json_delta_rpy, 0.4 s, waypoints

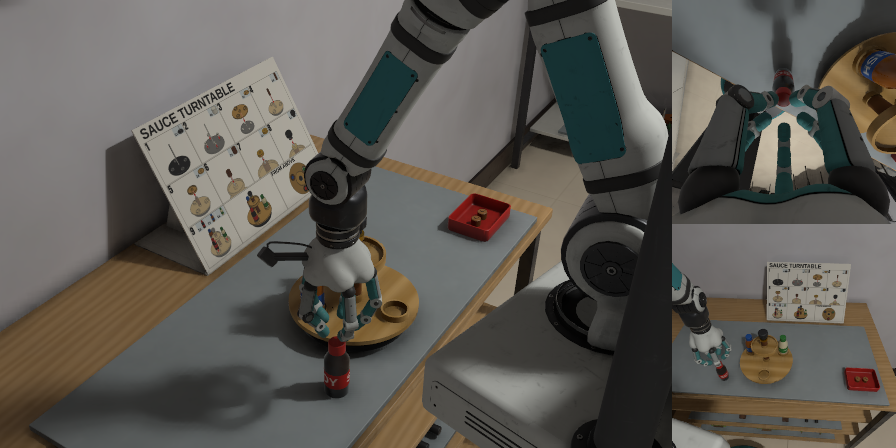R 409 108 150, 0 0 -100, -13 -99 0, 34, tips 0 -25 147, 23 -8 147, 15 20 147, -14 20 147, -24 -7 146. Base. Camera -256 758 931, 60 -58 -55, -70 -72 0

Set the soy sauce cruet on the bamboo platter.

{"arm": {"position": {"x": 0.6, "y": 1.5, "z": -33.1}, "rotation": {"roll": 0.0, "pitch": 0.2, "yaw": -0.4}, "grip": 0.20, "thumb": {"thumb_x": 0.0, "thumb_y": 3.0, "thumb_z": 0.0}, "index": {"index_x": -2.0, "index_y": 1.0, "index_z": 0.0}, "middle": {"middle_x": -0.1, "middle_y": 0.0, "middle_z": 0.0}, "ring": {"ring_x": 1.0, "ring_y": -2.0, "ring_z": 0.0}, "little": {"little_x": 0.1, "little_y": 0.1, "little_z": 0.0}}, "base": {"forward": -0.1, "left": -0.2, "turn_left": 0.0}}
